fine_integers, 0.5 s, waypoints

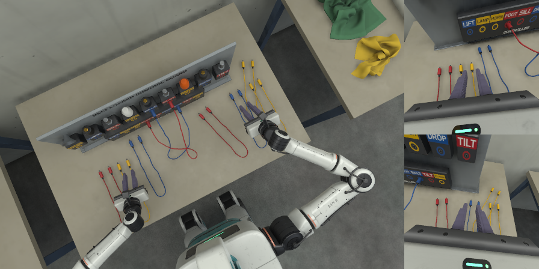R 528 -369 154, 71 0 -71, 0 -100 0, 25. L 507 219 67, 70 -5 -71, -7 -100 0, 26. Base. Camera 389 -86 1284, 10 -6 -99, -46 -89 0
52790,-36949,15411,29010,-76,12027,2548,50723,21852,6690,28780,-1056,11828,2647,0,0,0

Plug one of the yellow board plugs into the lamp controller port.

52807,-36951,15415,29008,-75,12026,2549,55019,21500,3226,28673,-1167,11906,2647,4,0,-1
